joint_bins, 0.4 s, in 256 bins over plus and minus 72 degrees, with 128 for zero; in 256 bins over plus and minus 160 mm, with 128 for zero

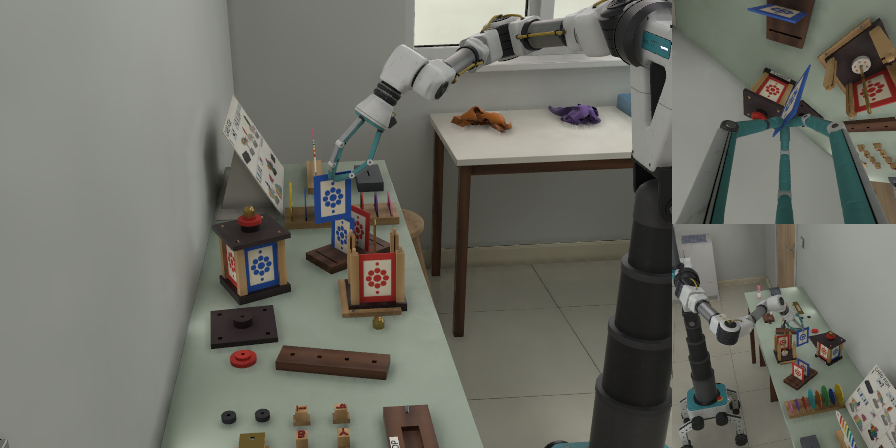R joints 65 66 -79 120 48 -58 -44, 646 -264 270, 58 16 -80, -29 96 -2, 1, tips 0 -7 199, 6 4 199, -4 4 199. Torso joints 502. Base. Camera 708 1389 872, -4 -92 -40, -100 5 -3

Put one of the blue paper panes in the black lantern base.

134 129 129 124 158 135 85 0 128 128 128 128 128 128 128 128 128 128 128 128 128
